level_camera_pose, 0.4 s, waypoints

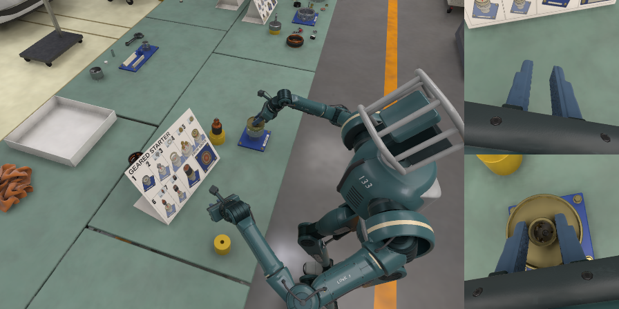R 114 1039 1124, -55 82 18, 30 0 95, 31. L -63 988 614, -38 71 59, 83 -1 55, 21. Base. Camera 1171, 0 75 66, 100 0 0
R529760531445582518530500595031 L484747403462571559583499555021 B500500500

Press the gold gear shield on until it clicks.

R529760531445582518530500595043 L484747403462572559583499555021
